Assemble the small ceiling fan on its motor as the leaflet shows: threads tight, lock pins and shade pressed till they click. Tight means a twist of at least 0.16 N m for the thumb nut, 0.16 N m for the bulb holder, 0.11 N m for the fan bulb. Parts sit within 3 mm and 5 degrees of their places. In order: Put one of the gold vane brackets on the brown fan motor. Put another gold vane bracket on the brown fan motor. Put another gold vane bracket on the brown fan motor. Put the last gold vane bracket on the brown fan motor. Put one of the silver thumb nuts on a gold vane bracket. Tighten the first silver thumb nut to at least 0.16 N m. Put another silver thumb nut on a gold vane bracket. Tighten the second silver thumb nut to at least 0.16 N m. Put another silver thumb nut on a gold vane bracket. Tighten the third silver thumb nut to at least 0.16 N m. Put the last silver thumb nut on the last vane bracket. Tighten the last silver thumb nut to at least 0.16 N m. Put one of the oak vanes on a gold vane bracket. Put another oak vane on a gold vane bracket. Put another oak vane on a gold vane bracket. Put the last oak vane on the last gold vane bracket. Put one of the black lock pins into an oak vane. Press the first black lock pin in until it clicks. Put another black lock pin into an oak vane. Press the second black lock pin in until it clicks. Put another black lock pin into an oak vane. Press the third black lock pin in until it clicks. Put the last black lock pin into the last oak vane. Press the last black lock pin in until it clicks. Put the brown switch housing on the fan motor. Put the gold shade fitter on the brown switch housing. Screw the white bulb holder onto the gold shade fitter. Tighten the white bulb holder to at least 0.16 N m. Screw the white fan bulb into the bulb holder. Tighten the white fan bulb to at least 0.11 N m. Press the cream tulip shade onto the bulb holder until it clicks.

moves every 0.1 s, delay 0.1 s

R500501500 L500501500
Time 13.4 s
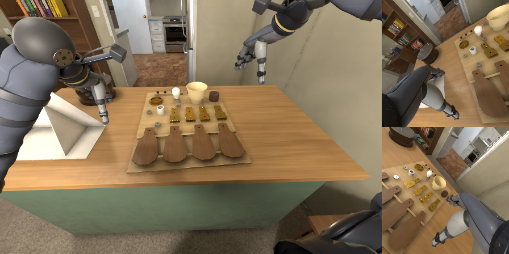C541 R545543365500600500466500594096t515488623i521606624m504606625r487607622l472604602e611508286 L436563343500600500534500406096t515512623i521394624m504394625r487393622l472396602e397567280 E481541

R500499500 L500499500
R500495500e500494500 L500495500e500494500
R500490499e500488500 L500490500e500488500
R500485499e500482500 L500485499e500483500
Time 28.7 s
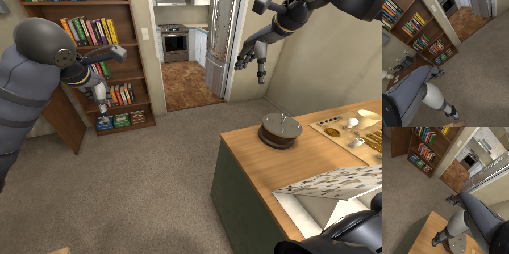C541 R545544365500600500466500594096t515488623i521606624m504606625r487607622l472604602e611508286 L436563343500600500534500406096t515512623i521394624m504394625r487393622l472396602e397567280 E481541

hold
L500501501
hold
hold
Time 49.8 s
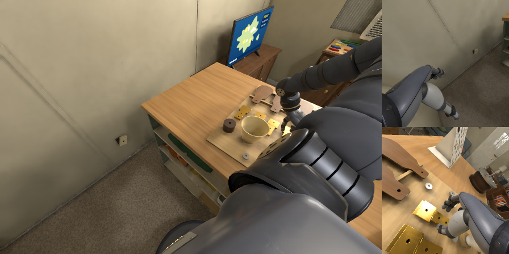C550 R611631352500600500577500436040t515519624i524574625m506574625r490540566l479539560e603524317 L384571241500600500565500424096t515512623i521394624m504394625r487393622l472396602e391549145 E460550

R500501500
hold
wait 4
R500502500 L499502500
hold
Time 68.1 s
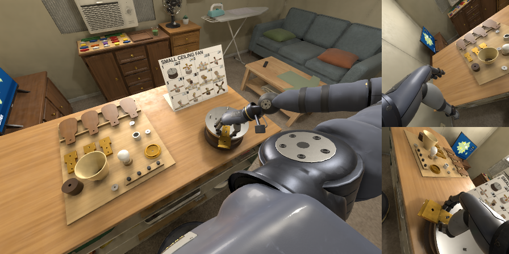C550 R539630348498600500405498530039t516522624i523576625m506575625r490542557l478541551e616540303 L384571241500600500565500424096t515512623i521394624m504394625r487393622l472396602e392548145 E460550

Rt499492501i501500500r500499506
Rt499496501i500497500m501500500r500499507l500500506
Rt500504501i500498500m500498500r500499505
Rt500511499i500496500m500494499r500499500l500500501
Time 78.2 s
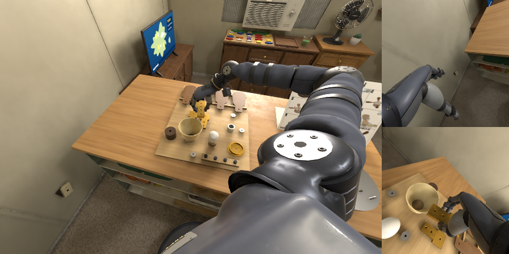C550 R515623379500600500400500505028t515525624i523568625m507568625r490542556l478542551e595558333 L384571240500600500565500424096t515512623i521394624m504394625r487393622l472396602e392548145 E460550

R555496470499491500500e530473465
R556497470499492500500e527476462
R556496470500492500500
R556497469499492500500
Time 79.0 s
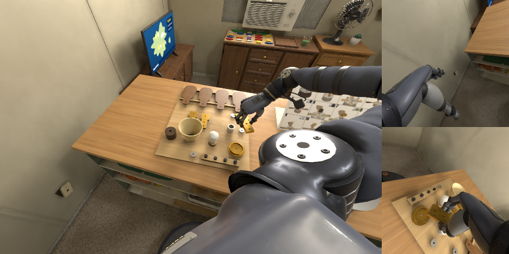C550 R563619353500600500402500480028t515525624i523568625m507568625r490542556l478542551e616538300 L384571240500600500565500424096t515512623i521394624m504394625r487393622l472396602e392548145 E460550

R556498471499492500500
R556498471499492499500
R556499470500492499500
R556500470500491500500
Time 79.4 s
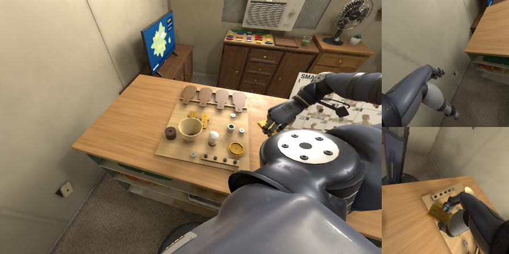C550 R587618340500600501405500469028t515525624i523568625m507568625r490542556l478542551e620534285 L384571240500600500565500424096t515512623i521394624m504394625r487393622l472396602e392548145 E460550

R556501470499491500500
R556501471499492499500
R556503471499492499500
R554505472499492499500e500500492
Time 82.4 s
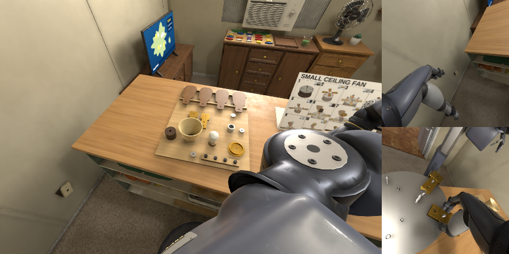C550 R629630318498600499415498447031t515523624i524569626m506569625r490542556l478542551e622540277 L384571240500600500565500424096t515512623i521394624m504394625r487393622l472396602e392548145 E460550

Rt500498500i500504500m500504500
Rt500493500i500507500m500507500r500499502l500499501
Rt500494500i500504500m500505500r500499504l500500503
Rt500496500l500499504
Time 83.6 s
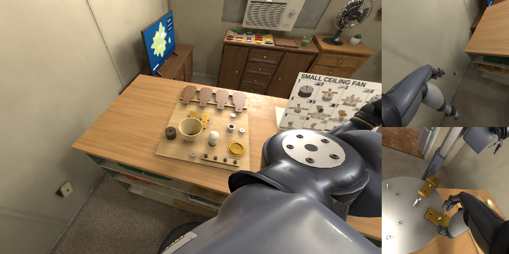C550 R628624318498600499415498447044t515517624i524577626m506576625r490540566l478539559e622537275 L384571241500600500565500424096t515512623i521394624m504394625r487393622l472396602e392548145 E460550

hold
hold
hold
R500496499e500493501 L500496500e500495500
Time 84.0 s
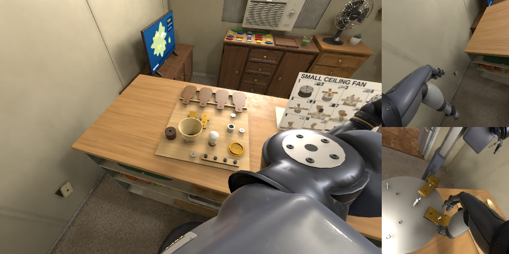C550 R628624318498600499415498447044t515517624i524577626m506576625r490540566l478539560e622537275 L384571240500600500565500424096t515512623i521394624m504394625r487393622l472396602e392548145 E460550

R500488500e500485501 L500488500e500487500
R500481500e500479500 L500481500e500480500
R501477500e500476499 L500476500e499478501
R501474500e499474499 L500474500e498478502
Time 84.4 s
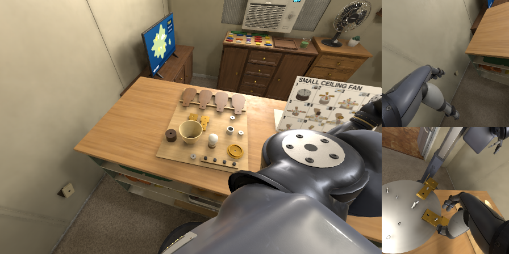C550 R628624318498600499415498447044t515517624i524577626m506576625r490540566l478539560e622538275 L384571240500600500565500424096t515512623i521394624m504394625r487393622l472396602e392550145 E460550

R500475500e499476499 L500476500e498479502
R499479500e500479499 L500480500e499480501
R500486500e500482501 L500486500e502479498
R500494500e501489502 L500494500e503485497
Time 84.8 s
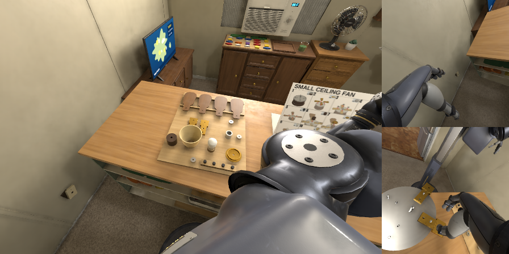C550 R629622318498600499415498447044t515517624i524577626m506576625r490540566l478539560e621537275 L384569241500600500565500424096t515512623i521394624m504394625r487393622l472396602e391550146 E460550

R500500500
hold
hold
hold
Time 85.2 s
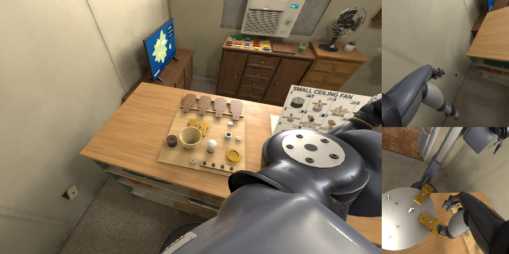C550 R628624318498600499415498447044t515517624i524577626m506576625r490540566l478539560e621537275 L384571241500600500565500424096t515512623i521394624m504394625r487393622l472396602e392548145 E460550

R486500508500502500500t500497500i500503500m500503500
R472500517500505500500
R459505525500507499500i500502500
R450511530500508499500
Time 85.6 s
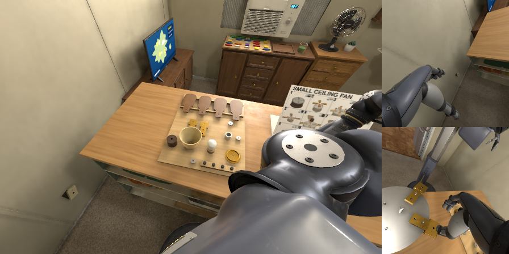C550 R621624323498600499413498451049t515515624i524579626m506579625r490540566l478539560e621537276 L384571241500600500565500424096t515512623i521394624m504394625r487393622l472396602e392548145 E460550

R446515532500509500500
R447517532501510500500e498505523
R447517532501510500500
R447517531501509500500
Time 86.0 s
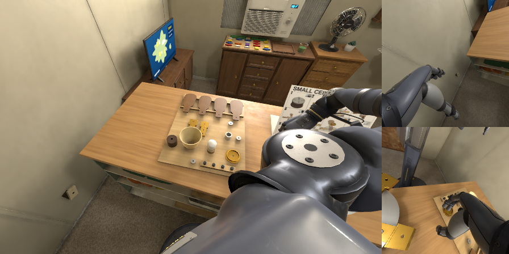C550 R598630337499600499407499463050t515515624i524579626m506579625r490540566l478539560e621539284 L384571241500600500565500424096t515512623i521394624m504394625r487393622l472396602e392548145 E460550

R447518532501509501500
R448518532501510501500
R448518532500510500500
R448519531500509500500
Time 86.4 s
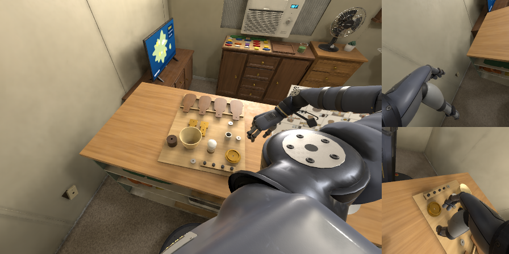C550 R575638350499600499403499477050t515515624i524579626m506579625r490540566l478539560e618544298 L384571241500600500565500424096t515512623i521394624m504394625r487393622l472396602e392548145 E460550

R447520531501509500500
R448520532501510500500
R448519532501510500500
R448519532501509499500
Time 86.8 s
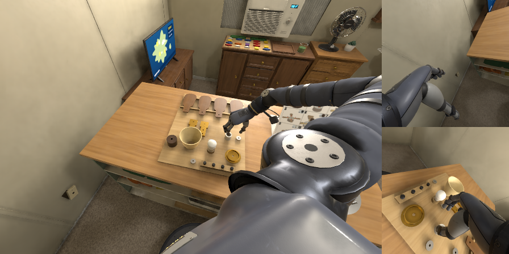C550 R552646364499600499400499491050t515515624i524579626m506579625r490540566l478539560e610550315 L384571241500600500565500424096t515512623i521394624m504394625r487393622l472396602e392548145 E460550

R448520532501509499500
R448521531501509500500
R449522531501509500500
R449522531501509500500
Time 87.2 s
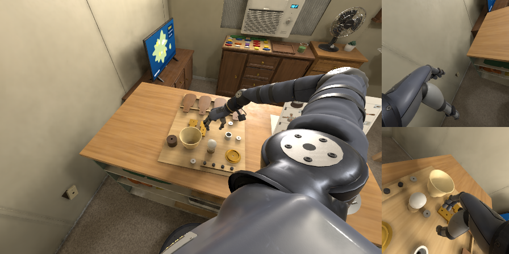C550 R529654377500600499400500504050t515515624i524579626m506579625r490540566l478539560e597558331 L384571241500600500565500424096t515512623i521394624m504394625r487393622l472396602e392548145 E460550

R449523532501509499500e454517529
R452524531501509499500e452518526
R461523525502508500500e458517519
R473521517501505500500e468516511
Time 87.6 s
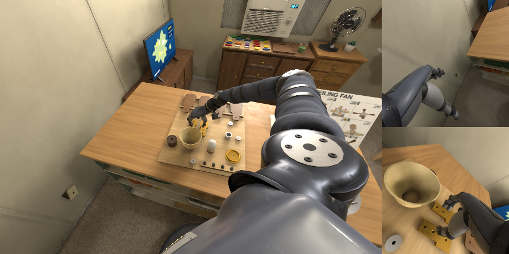C550 R507664390500600499402500518050t515515624i524579626m506579625r490540566l478539560e577566344 L384571241500600500565500424096t515512623i521394624m504394625r487393622l472396602e392548145 E460550

R487512509e483510505
R497505503501501500500
L501500499
hold
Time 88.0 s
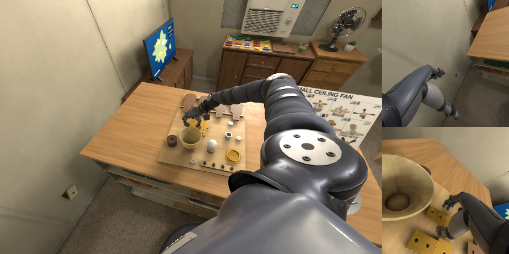C550 R502668393500600499402500521050t515515624i524579626m506579625r490540566l478539560e568571347 L384571241500600500565500424096t515512623i521394624m504394625r487393622l472396602e392548145 E460550

hold
hold
R499504502
R498507503
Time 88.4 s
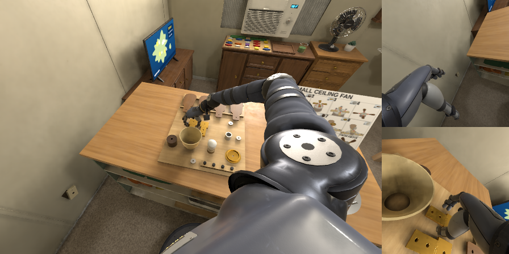C550 R502668393500600500402500521050t515515624i524579626m506579625r490540566l478539560e569571347 L384571240500600500565500424096t515512623i521394624m504394625r487393622l472396602e392548145 E460550

R498512502e496512498
R499515501
R500512500
hold
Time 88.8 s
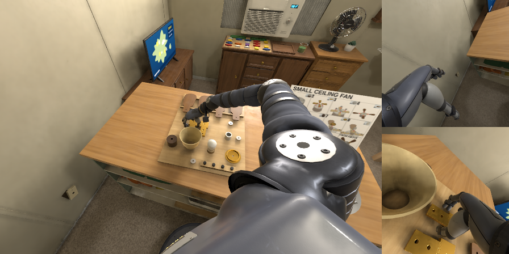C550 R501673394500600499402500521050t515515624i524579626m506579625r490540566l478539560e567575346 L384571240500600500565500424096t515512623i521394624m504394625r487393622l472396602e392548145 E460550

hold
Rt500505500i500496500m500496500
Ri500495500m500495500
Rt500505500i500495500m500495500
Rt500504500i500495500m500495500
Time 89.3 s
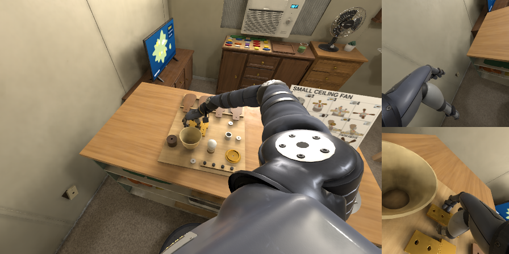C550 R501673394500600500402500521043t515518624i524576626m506576625r490540566l478539560e566576346 L384571240500600500565500424096t515512623i521394624m504394625r487393622l472396602e392548145 E460550

Rt500503500i500494500m500495500
Rt500503500i500495500m500495500
Rt500503500i500494500m500495500
Rt500504500i500494500m500495500
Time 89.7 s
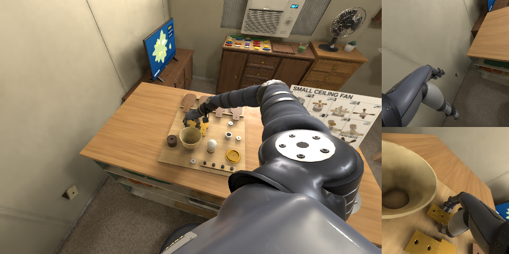C550 R501673394500600500402500521033t515521624i524570626m506570625r490540566l478539560e566576346 L384571240500600500565500424096t515512623i521394624m504394625r487393622l472396602e392548145 E460550

Rt500501500i500499500m500499500
Rt501515497i499493498m500494498r500500498l501500499
Rt502529491i498487496m499488495r500500497l501500497
Rt504538485i498482493m499483492
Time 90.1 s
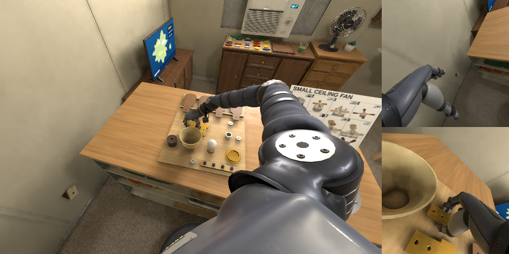C550 R501673394500600500402500521030t515523624i524567626m507567625r490540566l479539559e566576346 L384571240500600500565500424096t515512623i521394624m504394625r487393622l472396602e392548145 E460550

Rr500500497l501500497
Rt504537485i497480493m499481492r500500497
R500501500l501500498
Rr500500497l500500498
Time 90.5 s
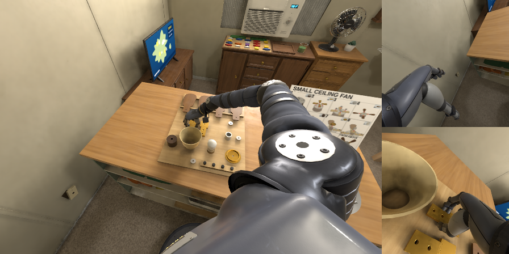C550 R501673394500600500402500521028t515524624i523567625m506567625r490540562l479539555e566576346 L384571240500600500565500424096t515512623i521394624m504394625r487393622l472396602e392548145 E460550

hold
R500498500i498479493r500501497l500500498
R500485500
R500469501
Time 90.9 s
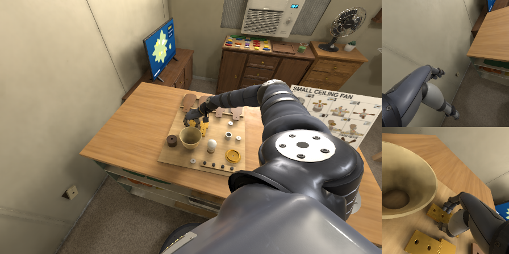C550 R501672394500600500402500521028t515525624i523567625m505567625r490540559l479539553e566576346 L384571240500600500565500424096t515512623i521394624m504394625r487393622l472396602e392548145 E460550

R500453500r500501498l500501499
R500445499
R500450500500500499500e515468498
R501463500r500501499l500501499
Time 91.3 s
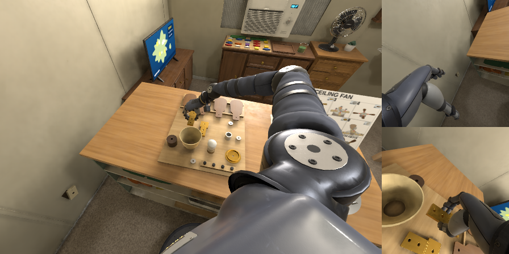C550 R501651394500600500402500521028t515524624i523567625m505567625r490541557l478540552e574564346 L384571241500600500565500424096t515512623i521394624m504394625r487393622l472396602e392548145 E460550

R500481500
R500495500
Rr499502499l500501500
hold
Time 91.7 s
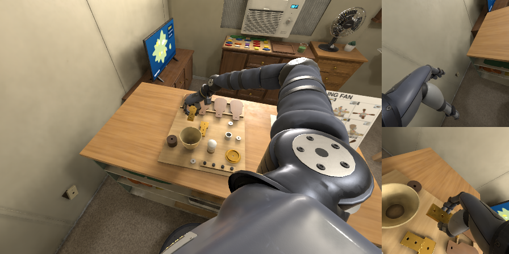C550 R501644394501600500402501521028t515524624i523567625m505567625r490542556l478541551e576558345 L384571240500600500565500424096t515512623i521394624m504394625r487393622l472396602e392548145 E460550

hold
B500500490
B500500473
R502501500 L501501501 B500500455
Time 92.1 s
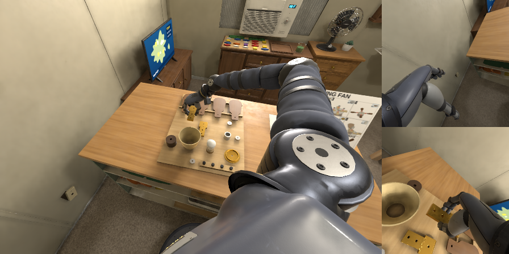C550 R501644394501600500402501521028t515525624i523567625m505567625r490543556l478542551e575558346 L384571241500600500565500424096t515512623i521394624m504394625r487393622l472396602e393548144 E460550

R503502501 B500500443
R503502501500501501500 L502500502 B500500438
B500500440
L500501499 B500500449
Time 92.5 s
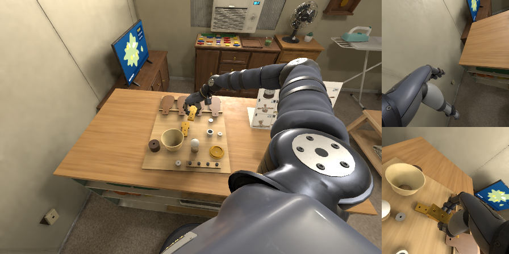C550 R502644394500600500402500522028t515524624i523567625m505567625r490543556l478542551e574558346 L384571241500600500565500424096t515512623i521394624m504394625r487393622l472396602e393548142 E460550

B500500464
R498499499 B500500483
Rt503537485m500482492
R497500500 L499501498
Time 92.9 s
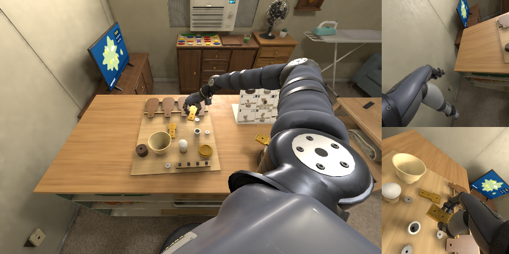C550 R501644394500600500402500522028t515524624i523567625m505567625r490543556l478542551e577558345 L384571241500600500565500424096t515512623i521394624m504394625r487393622l472396602e391548145 E460550

L499501498
hold
hold
R514495495500502500500
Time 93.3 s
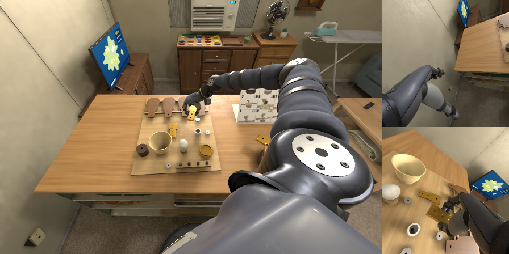C550 R501644394500600500402500522028t515524624i523567625m506567625r490543556l478542551e577558345 L384571240500600500565500424096t515512623i521394624m504394625r487393622l472396602e392548145 E460550

R529489489500503500500
R544488484500505500500
R554491480500506500500
R559494478500507500500
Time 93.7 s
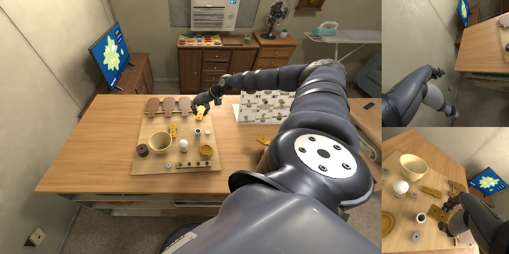C550 R515640389500600500404500527028t515524624i523567625m506567625r490543556l478542551e588556339 L384571240500600500565500424096t515512623i521394624m504394625r487393622l472396602e392548145 E460550

R559495479500507500500
R558497479499506500500
R557498479499506500500e532497455
R557498479500507500500e529500452
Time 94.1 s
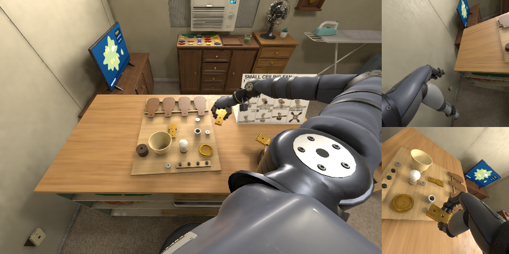C550 R541638380500600500407500537028t515524624i523567625m506567625r490543556l478542551e606554321 L384571240500600500565500424096t515512623i521394624m504394625r487393622l472396602e392548145 E460550

R558498479500507500500
R559498478499507500500
R559498479499507500500
R558499480500506500500
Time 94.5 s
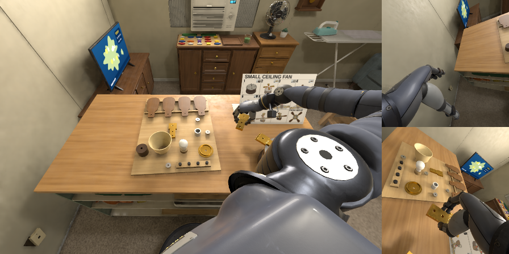C550 R566636371500600500412500547028t515524624i523567625m506567625r490543556l478542551e617553301 L384571240500600500565500424096t515512623i521394624m504394625r487393622l472396602e392548145 E460550

R558499480500506500500
R558500479500507499500
R558500479500507499500
R558501479499507500500
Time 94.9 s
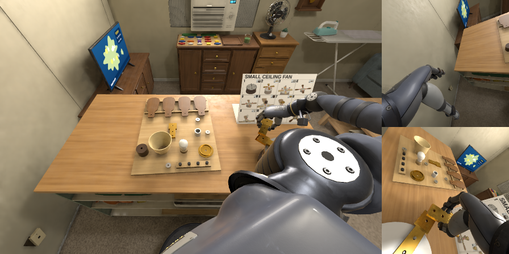C550 R592636362500600501417500556028t515524624i523567625m506567625r490543556l478542551e622554282 L384571240500600500565500424096t515512623i521394624m504394625r487393622l472396602e392548145 E460550

R558501479499507500500
R558503479500506500500
R556504480500506500500
R543507485500505500500
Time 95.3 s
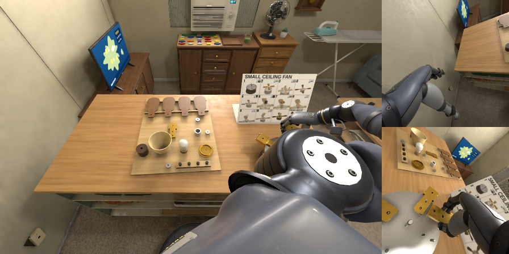C550 R617636353499600500423499563028t515524624i523567625m506567625r490543556l478542551e623558271 L384571240500600500565500424096t515512623i521394624m504394625r487393622l472396602e392548145 E460550

R528508490500503499500
R515507494499502499500
R508504497
R503502499
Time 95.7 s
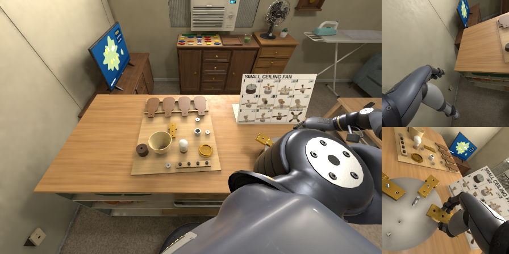C550 R628639349499600500426500567028t515524624i523567625m506567625r490543556l478542551e622561268 L384571240500600500565500424096t515512623i521394624m504394625r487393622l472396602e392548145 E460550

R501501500
hold
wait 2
R496504501501501499500
R493508502
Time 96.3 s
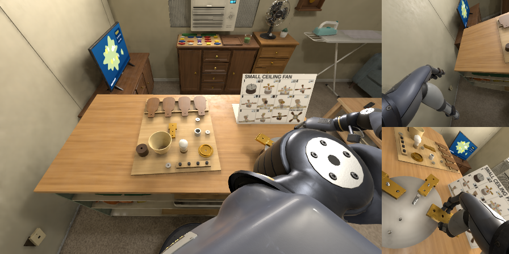C550 R629639349500600500426500567028t515524624i523567625m506567625r490543556l478542551e622562268 L384571240500600500565500424096t515512623i521394624m504394625r487393622l472396602e392548145 E460550

R495513501
R498515500
R500516500501500500500
R500515500
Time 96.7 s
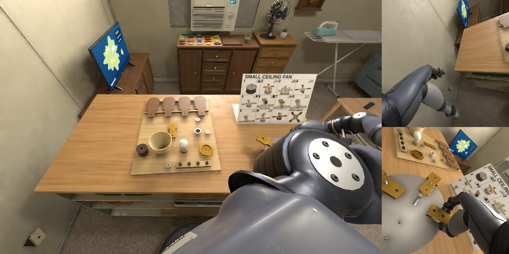C550 R627645349501600501426500568028t515524624i523567625m506567625r490543556l478542551e622564268 L384571240500600500565500424096t515512623i521394624m504394625r487393622l472396602e392548145 E460550

R500509500
hold
hold
hold
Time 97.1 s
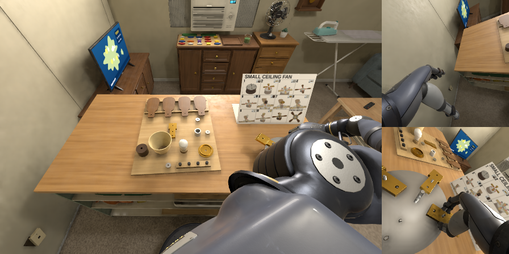C550 R627648349501600501426500568028t515524624i523567625m506567625r490543556l478542551e622567269 L384571240500600500565500424096t515512623i521394624m504394625r487393622l472396602e392548145 E460550

hold
R500501500t502520495i499490498m500490497
Rt499500500i500499500m500499500
Rt500498500i500501500m500501500
Rt500498500i500503500m500503500
Rt500498499i500504499m500504499
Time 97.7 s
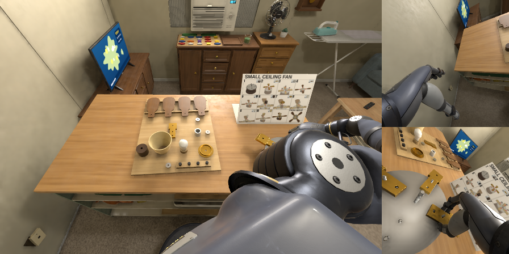C550 R627648350501600501426500568032t514521624i523568626m506569626r490543556l478542551e622567269 L384571240500600500565500424096t515512623i521394624m504394625r487393622l472396602e392548145 E460550

Rt500493500i500508500m500507500r500499502l500499501
Rt500494500i500506500m500506500r501496504l501498505
Rt501497500r500499505l500499503
Rr500499503l501499505
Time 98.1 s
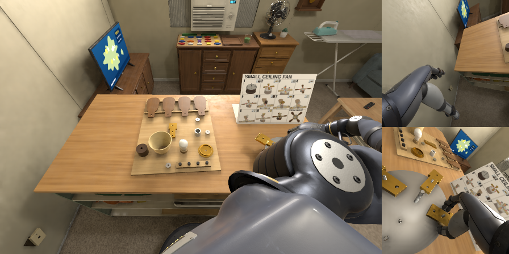C550 R627648349501600501426500568045t514516624i523576626m506576625r490541559l478540554e622567269 L384571240500600500565500424096t515512623i521394624m504394625r487393622l472396602e392548145 E460550

Rt500501500r500501504l501499504
R500495500t500501500
R500484500r500501503l500499502
R500483500r500500502
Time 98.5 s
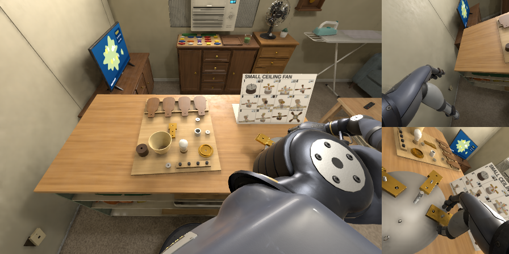C550 R627646349501600501426499568045t515517624i523576626m506576625r490541563l479539558e622566269 L384571240500600500565500424096t515512623i521394624m504394625r487393622l472396602e392548145 E460550

R500491499l500500501
Rr500499501
Rr500499501
hold
